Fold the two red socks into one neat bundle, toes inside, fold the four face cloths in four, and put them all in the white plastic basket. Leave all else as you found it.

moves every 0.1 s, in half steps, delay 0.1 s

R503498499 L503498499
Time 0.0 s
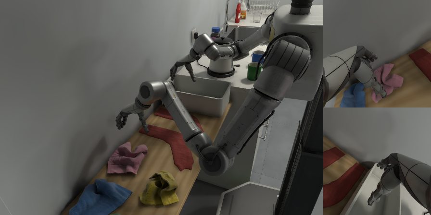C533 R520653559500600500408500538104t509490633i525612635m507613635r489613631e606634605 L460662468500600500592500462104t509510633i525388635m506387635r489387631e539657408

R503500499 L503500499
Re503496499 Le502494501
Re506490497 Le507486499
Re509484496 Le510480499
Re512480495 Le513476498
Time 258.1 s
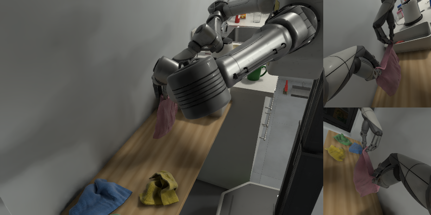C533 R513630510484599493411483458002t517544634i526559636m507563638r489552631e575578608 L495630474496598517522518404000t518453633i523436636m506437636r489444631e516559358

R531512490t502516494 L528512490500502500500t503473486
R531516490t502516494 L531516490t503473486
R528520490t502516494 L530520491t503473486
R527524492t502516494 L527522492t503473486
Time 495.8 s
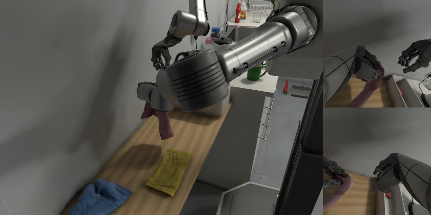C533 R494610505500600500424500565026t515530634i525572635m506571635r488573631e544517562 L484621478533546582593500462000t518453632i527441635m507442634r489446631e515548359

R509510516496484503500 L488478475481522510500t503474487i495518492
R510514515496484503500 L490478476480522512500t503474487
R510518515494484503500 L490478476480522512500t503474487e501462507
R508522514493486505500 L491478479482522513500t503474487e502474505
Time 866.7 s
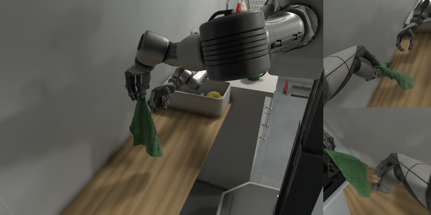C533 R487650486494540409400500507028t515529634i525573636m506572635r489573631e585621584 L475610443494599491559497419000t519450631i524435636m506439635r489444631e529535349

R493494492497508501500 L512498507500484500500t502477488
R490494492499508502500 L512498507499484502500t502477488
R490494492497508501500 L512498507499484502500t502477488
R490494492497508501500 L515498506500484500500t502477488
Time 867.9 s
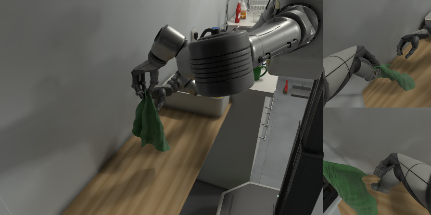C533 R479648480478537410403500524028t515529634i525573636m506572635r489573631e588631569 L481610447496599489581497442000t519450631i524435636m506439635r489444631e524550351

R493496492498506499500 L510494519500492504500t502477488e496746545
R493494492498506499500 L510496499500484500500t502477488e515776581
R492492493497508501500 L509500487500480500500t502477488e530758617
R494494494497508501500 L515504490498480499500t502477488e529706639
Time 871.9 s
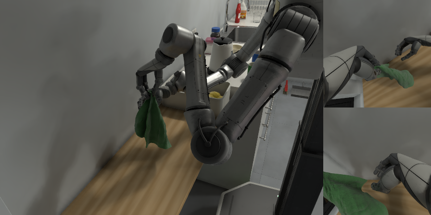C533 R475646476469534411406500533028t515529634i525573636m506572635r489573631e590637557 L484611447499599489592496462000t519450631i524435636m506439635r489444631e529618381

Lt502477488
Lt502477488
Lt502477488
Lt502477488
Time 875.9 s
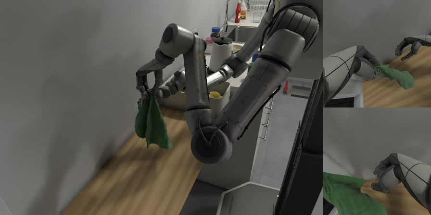C533 R475646476469534411406500533028t515529634i525573636m506572635r489573631e590637557 L484611447499599489592496462000t519450631i524435636m506439635r489444631e529618381

Lt502477488
Lt502477488
Lt502477488
Lt502477488
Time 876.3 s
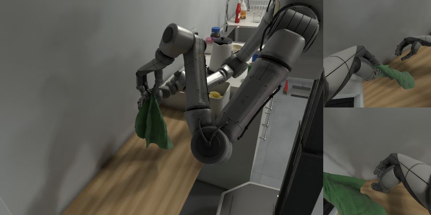C533 R475646476469534411406500533028t515529634i525573636m506572635r489573631e590637557 L484611447499599489592496462000t519450631i524435636m506439635r489444631e529618381

Lt502477488
Lt502477488
Lt502477488
Lt502477488
Lt502477488
Lt502477488
Lt502477488
Lt502477488
Lt502477488
Lt502477488
Lt502477488
Lt502477488
Lt502477488
Lt502477488
Lt502477488
Lt502477488
Lt502477488
Lt502477488
Lt502477488
Lt502477488
Lt502477488
Lt502477488
Lt502477488
Lt502477488
Lt502477488
Lt502477488
Lt502477488
Lt502477488
Lt502477488
Lt502477488
Lt502477488
Lt502477488
Lt502477488
Lt502477488
Lt502477488
Lt502477488
Lt502477488
Lt502477488
Lt502477488
Lt502477488
Lt502477488
Lt502477488
Lt502477488
Lt502477488
Lt502477488
Lt502477488
Lt502477488
Lt502477488
Lt502477488
Lt502477488
Lt502477488
Lt502477488
Lt502477488
Lt502477488
Lt502477488
R500498500500498500500 Lt502477488
R497498496500494500500 Lt502477488
R492498493501490503500 Lt502477488
R490498490500488504500 Lt502477488
R487498486500486504500 Lt502477488
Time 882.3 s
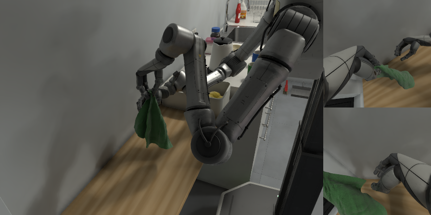C533 R474646475472534410404499530028t515529634i525573636m506572635r489573631e587635559 L484611447499599489592496462000t519450631i524435636m506439635r489444631e529618381

R485498485503484504500 Lt502477488
R485498485503482504500 Lt502477488
R485498485500482504500 Lt502477488
R485498485500482504500 Lt502477488
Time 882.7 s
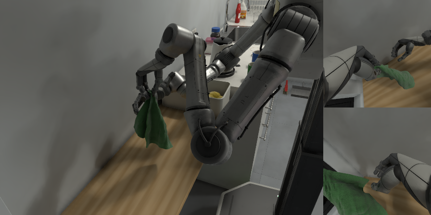C533 R471646472481534408402496518028t515529634i525573636m506572635r489573631e578628562 L484611447499599489592496462000t519450631i524435636m506439635r489444631e529618381

R488498484501484503500 Lt502477488
R488498484501484503500 Lt502477488
R489498483500482504500 Lt502477488
R486498483502482505500 Lt502477488
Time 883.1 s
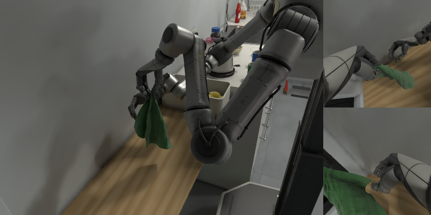C533 R467647468493534406400493505028t515529634i525573636m506572635r489573631e566618562 L484611447499599489592496462000t519450631i524435636m506439635r489444631e529618381

R486500483502482505500 Lt502477488
R487500482500480504500 Lt502477488
R488500480500480504500 Lt502477488
R489500483501484503500 Lt502477488
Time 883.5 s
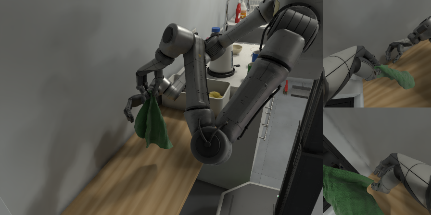C533 R464647464506534406401490491028t515529634i525573636m506572635r489573631e556608558 L484611447499599489592496462000t519450631i524435636m506439635r489444631e529618381

R492500482501488503500 Lt502477488
R494500483501492503500 Lt502477488
R496500482 Lt502477488
R501502482500498500500 Lt502477488
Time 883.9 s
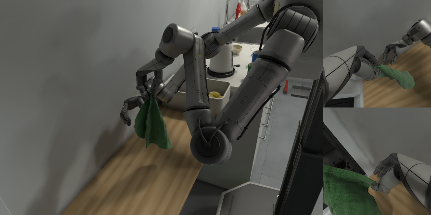C533 R462648460513534407402488482028t515529634i525573636m506572635r489573631e552605550 L484611447499599489592496462000t519450631i524435636m506439635r489444631e528618381

R503504481 Lt502477488
R508504482 Lt502477488
R511504481 Lt502477488
R513504480 Lt502477488
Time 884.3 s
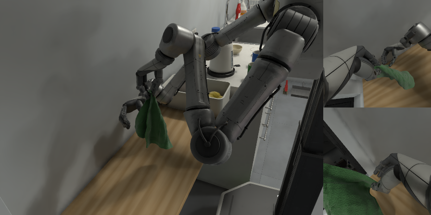C533 R462649456513534407402488482028t515529634i525573636m506572635r489573631e551605547 L484611447499599489592496462000t519450631i524435636m506439635r489444631e528618381

R515504481 Lt502477488
R514504487 Lt502477488
R511502492 Lt502477488
R507500495 Lt502477488
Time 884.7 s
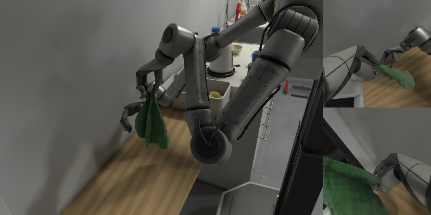C533 R464650452513534407402488482028t515529634i525573636m506572635r489573631e552607545 L484611447499599489592496462000t519450631i524435636m506439635r489444631e528618381

Lt502477488
Lt502477488
Lt502477488
Lt502477488
Lt502477488
R505496503 Lt502477488
Lt502477488
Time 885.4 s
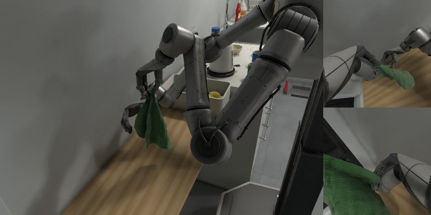C533 R464651451513534407402488482028t515529634i525573636m506572635r489573631e552607545 L484611447499599489592496462000t519450631i524435636m506439635r489444631e528618381

R506496501 Lt502477488
R506496501 Lt502477488
Lt502477488
Lt502477488
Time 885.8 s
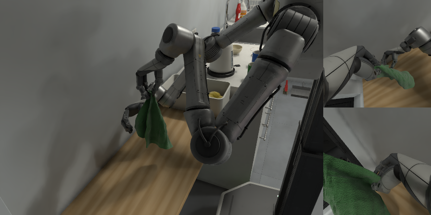C533 R465650452513534407402488482028t515529634i525573636m506572635r489573631e553607545 L484611447499599489592496462000t519450631i524435636m506439635r489444631e528618381

Rt500502500i500497500m500498500r500497500 Lt502477488
Rt500505499i500497499m500499500 Lt502477488
Rt500501500i500499500r500499500 Lt502477488
Rt500501500i500499500r500499500 Lt502477488
Rt500508498i500495499m500497499 Lt502477488
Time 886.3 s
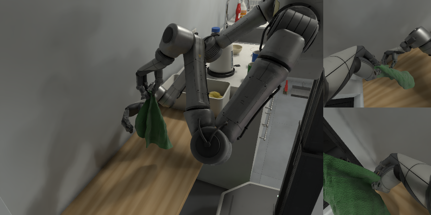C533 R465650452513534407402488482024t515531634i525571635m506571635r489571631e553607545 L484611447499599489592496462000t519450631i524435636m506439635r489444631e528618381

Rt500500501i500499500m500498500 Lt502477488
Rt500504499i500497499r500497500 Lt502477488
Rt499496501i500502501m500501501r500499500 Lt502477488
Rt500501500i500498500m500497500r500497500 Lt502477488
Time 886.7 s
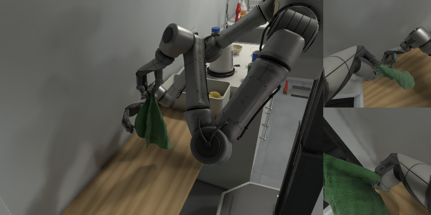C533 R465650452513534407402488482018t516535633i525568635m506570635r489569631e553607545 L484611447499599489592496462000t519450631i524435636m506439635r489444631e528618381

Rt500508498i500497499m500498499r500496500 Lt502477488
Rt500499500i501500500m500499500r500499500 Lt502477488
Rt500499500i500501500r500499500 Lt502477488
Rt500506498i499496499m500497499r500497500 Lt502477488
